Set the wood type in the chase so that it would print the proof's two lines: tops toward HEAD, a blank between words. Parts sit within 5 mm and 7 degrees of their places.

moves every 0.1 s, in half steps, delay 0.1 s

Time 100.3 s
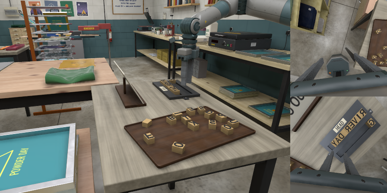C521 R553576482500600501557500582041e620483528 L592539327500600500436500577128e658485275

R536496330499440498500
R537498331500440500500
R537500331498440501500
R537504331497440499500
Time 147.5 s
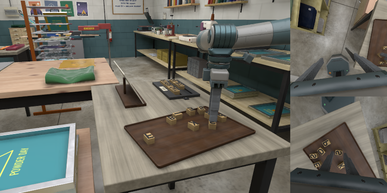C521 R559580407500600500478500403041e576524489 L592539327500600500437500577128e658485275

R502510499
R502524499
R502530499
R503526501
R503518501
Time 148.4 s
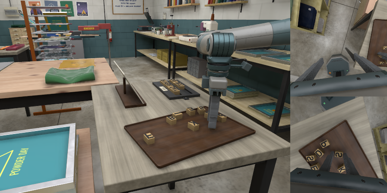C521 R558587407500600500478500403041e576526490 L592539327500600500436500577128e658485275

R504498498498500501460
hold
hold
R503496501
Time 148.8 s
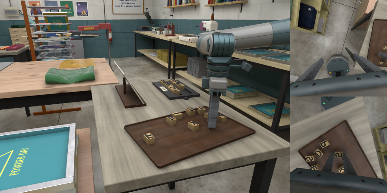C521 R558587407500600500478500403031e577525490 L592539327500600500436500577128e658485275

hold
hold
R502484499
R502470499
R502454499
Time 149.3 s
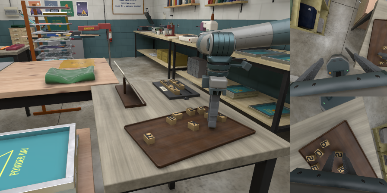C521 R558586407500600500478500403031e577525490 L592539327500600500436500577128e658485275

R503448503501498502500
R502456521501488502500
R500468541501474502500
R497478572501456502500
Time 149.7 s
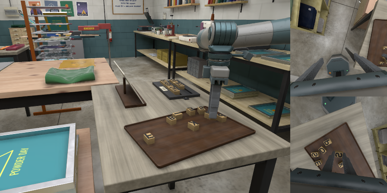C521 R558577410499600500484500401031e577521493 L592539327500600500437500577128e658485275

R495482599501440502500
R494482623500426504500
R494484639500416504500
R493488646502410506500
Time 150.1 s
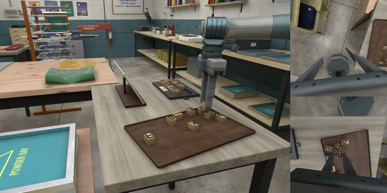C521 R557575427498600499520500402031e586512505 L592539327500600500437500577128e658485275

R492490648503408507500e609394581
R491494646503410507500
R490496645503412507500
R492500644505412507500
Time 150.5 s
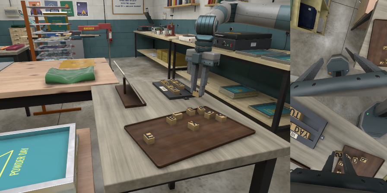C521 R555574453494600498568502427031e606492521 L592539327500600500436500577128e658485275

R493504641505412507500
R493506641507412508500
R492510637507414508500e566476523
R492512633507418508500e556490520
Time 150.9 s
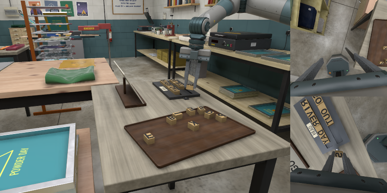C521 R552576482491600497597508479031e625478529 L592539327500600500436500577128e658485275

R493514626507422508500e546502518
R496516606507434506500
R497514577507450506500
R499510546505470502500
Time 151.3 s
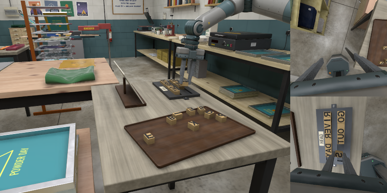C521 R551579502489599496597512521031e633479532 L592539327500600500437500577128e658486275

R502504521
hold
hold
hold
R502508499
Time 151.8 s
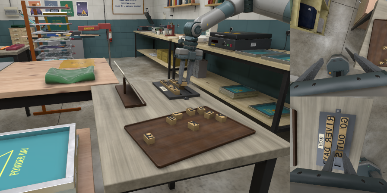C521 R551580504489599497596512527031e633479532 L592539327500600500436500577128e658485275

R502520499
R502524499501498502500
R503520501
R507512501
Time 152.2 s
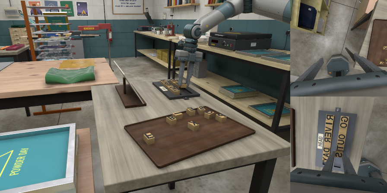C521 R551583504488599497595512527031e632480532 L592539327500600500436500577128e658485275

R510506503499500498500
R507502501501500491500
R503502501504500483500
R501506502506500482500
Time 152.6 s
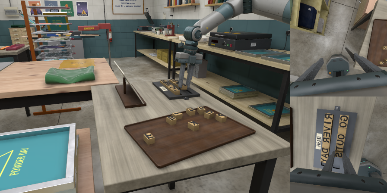C521 R551585505491600497596510528031e629480531 L592539327500600500436500577128e658485275

R500508504505500485500
R500506504503500492500
R500502504502500495510
hold
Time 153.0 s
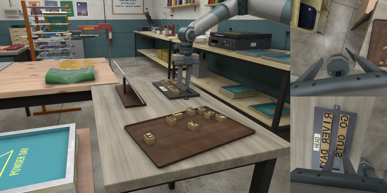C521 R551586505500600500596500528031e625482529 L592539327500600500437500577128e658485275

hold
hold
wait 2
R502478499
R503460497501504502500
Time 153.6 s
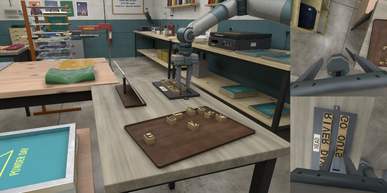C521 R551587506501600500596499528041e624482529 L592539327500600500436500577128e658485275

R500454485501516502500
R496464469500532500500
R490474448500556500500e477508492
R483480431500574500500
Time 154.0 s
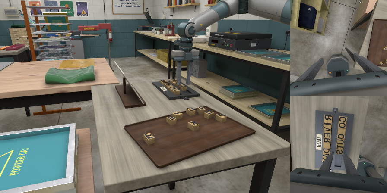C521 R550580502500600500599500515041e624481529 L592539327500600500436500577128e658485275

R478482416498590501500
R478482410498598501500
R480484404500604500500
R479488403500604500500
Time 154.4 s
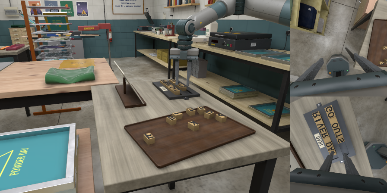C521 R546577488500600500592500461041e616483526 L592539327500600500436500577128e658486275

R477490401500606500500e438546476
R476492400498608501500e434556471
R476494400499610503500e432564467
R478498399501610502500
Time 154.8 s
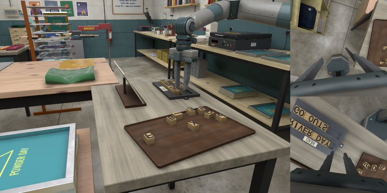C521 R541575470500600500549500413041e605491521 L592539327500600500436500577128e658485275

R477500397501612502500
R475502396500614500500
R475504396498616501500
R474506394498616501500
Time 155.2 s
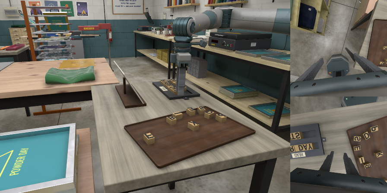C521 R537576451500600500482500402041e593504512 L592539327500600500436500577128e658485275

R477510397501612502500
R478512405500604500500
R482514419500588500500
R488514440500566500500
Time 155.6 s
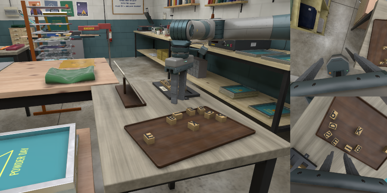C521 R532578434500600500425500434041e582516500 L592539327500600500437500577128e658485275

R493512462501542502500
hold
R500500496499508503500
hold
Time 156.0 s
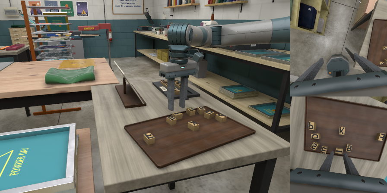C521 R530580427500600500411500454041e580520496 L592539327500600500437500577128e658485275

hold
hold
R504510498
R504524498
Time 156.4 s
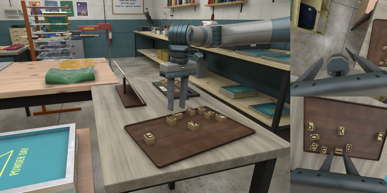C521 R530580427500600500411499455041e580520497 L592539327500600500436500577128e658485275

R504530500
R503526501
R502518499
R502510499
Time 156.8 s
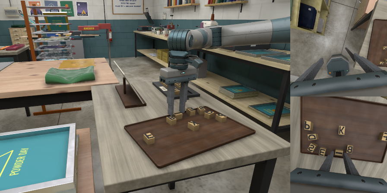C521 R530586427500600500411500455041e580521497 L592539327500600500436500577128e658485275

hold
hold
hold
R503498501500500500460
hold
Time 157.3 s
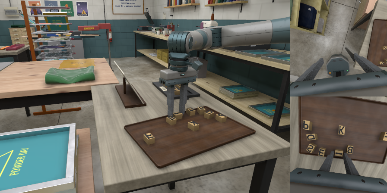C521 R530587427500600500411500455041e580521497 L592539327500600500437500577128e658485275

hold
hold
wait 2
R504484498
R504470498
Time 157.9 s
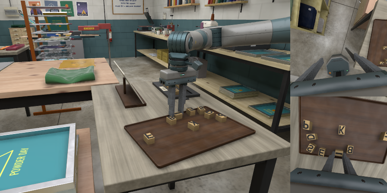C521 R530586427500600500411500455031e580521497 L592539327500600500436500577128e658485275

R502454499
R503448503500498500500
R507454512500486500500
R513468527500468500500
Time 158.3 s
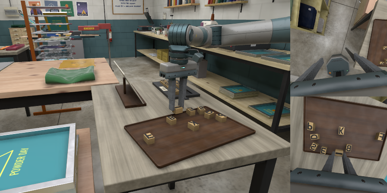C521 R531579428500600500412500453031e580519497 L592539327500600500437500577128e658485275

R517478547501444502500
R523482562500424504500
R528484579500406504500
R532486588502396504500
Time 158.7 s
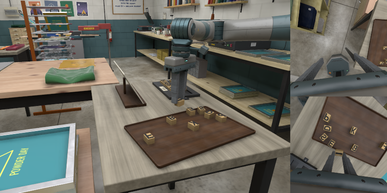C521 R534576438498600499439498421031e587511506 L592539327500600500437500577128e658485275

R532488595502388504500
R532490595502386506500e573424561
R532492595503384507500e573424552
R534494594505384507500
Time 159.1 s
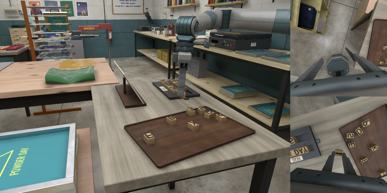C521 R539574455495600498504499400031e600497518 L592539327500600500436500577128e659485275

R534498594507386506500
R532500593507388506500
R531502591507390506500
R531504591507390506500e564460525
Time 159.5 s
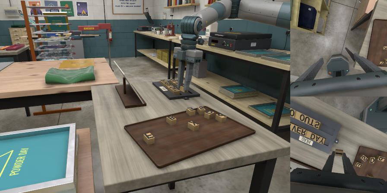C521 R544575471492600498567504426031e614484524 L592539327500600500436500577128e658485275

R533508590509390507500e564470525
R533510590509390507500
R531512587509394507500
R527512582509402507500
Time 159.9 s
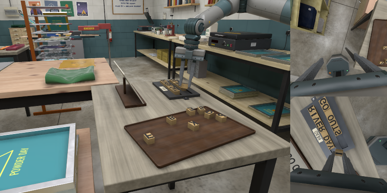C521 R550577488490599497598510484031e626478529 L592539327500600500436500577128e658485275

R523514566509420505500
R518514549508442503500
R511510528505464502500
R505504513
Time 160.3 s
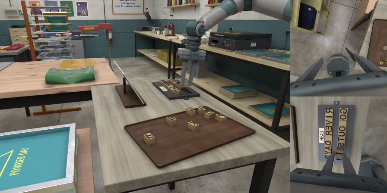C521 R553580497488599497596512525031e632477531 L592539327500600500436500577128e658485275

hold
hold
R504508498
R504518498500498500500
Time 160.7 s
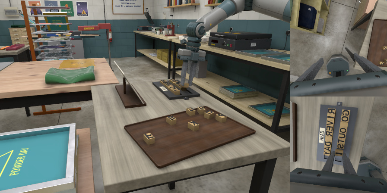C521 R553580498488599497595512527031e632477531 L592539327500600500436500577128e658485275

R504524498e489516500
R503520501
R505512502
R507504501
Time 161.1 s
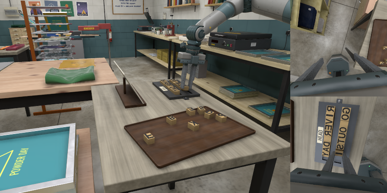C521 R553584498488599497595512528031e631479531 L592539327500600500437500577128e658486275

R509502501503500492500
R504504500505500485500
R501506502505500481500
R500508504504500483500
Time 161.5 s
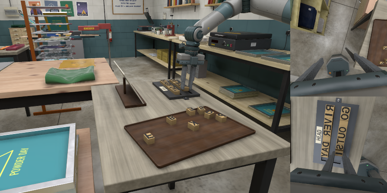C521 R553585498496600499596505528031e627480530 L592539327500600500436500577128e658486275

R500506504
R500502504501500497510
R501500502
hold
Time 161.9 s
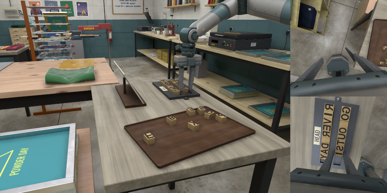C521 R553586499500600500596500528041e624481529 L592539327500600500437500577128e658486275

hold
hold
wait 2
R504476498
R505458496
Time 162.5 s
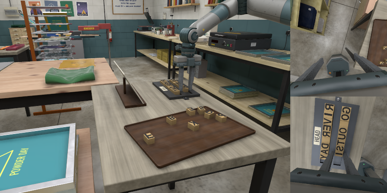C521 R553587499500600500596500528041e624481529 L592539327500600500436500577128e658486275

R507452480500498500500
R509460458500494500500
R512470424502488499500
R514474397500482500500e468518491
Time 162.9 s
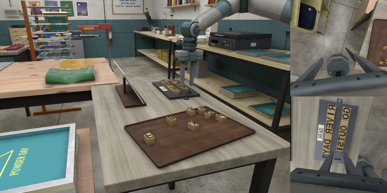C521 R554579492500600500595500531041e624479528 L592539327500600500436500577128e658486275

R519478373500478500500e456528488
R523482356500476500500e444540484
R525488349500476500500
R525494345499476498500
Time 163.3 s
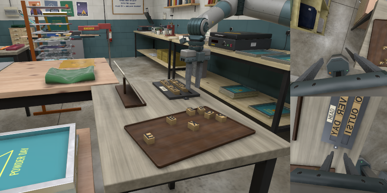C521 R557576468499600501590500545041e615485526 L592539327500600500436500577128e658485275

R523500346499476498500
R524506348497474499500
R521512357498476501500
R521516372498480501500
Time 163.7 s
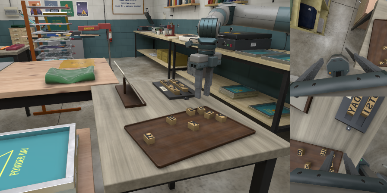C521 R561577441500600500582500558041e598499517 L592539327500600500436500577128e658485275

R517518400500484500500
R512518430500488500500
R508510462
R505504485
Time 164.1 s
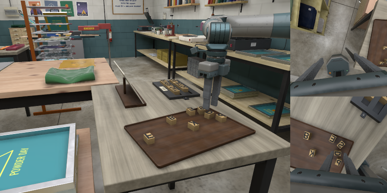C521 R563580427500600501577500564041e588510507 L592539327500600500437500577128e658485275

hold
hold
hold
R502512499
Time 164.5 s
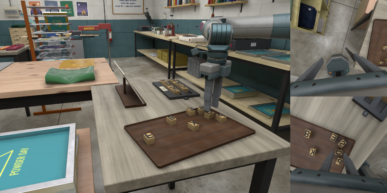C521 R563580426500600500577500564041e588510507 L592539327500600500437500577128e658485275

R502524499
R502530499
R503526501
R503518501
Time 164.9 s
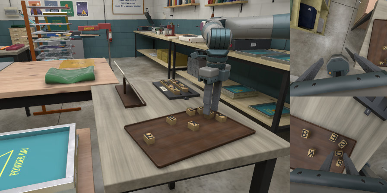C521 R563585426500600500577500564041e588511507 L592539327500600500436500577128e658485275

R504510498
R502504499
hold
hold
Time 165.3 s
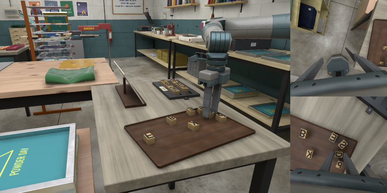C521 R563587426500600500577500564041e588512507 L592539327500600500437500577128e658485275

R504498500500500500460
hold
hold
hold
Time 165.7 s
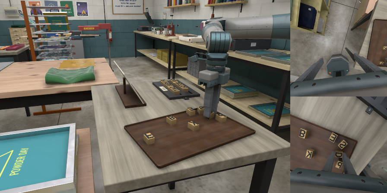C521 R563587426500600500577500564031e588512507 L592539327500600500436500577128e658485275

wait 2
R502484499
R502470499
R502454499
R502448504
R499454520499504503500
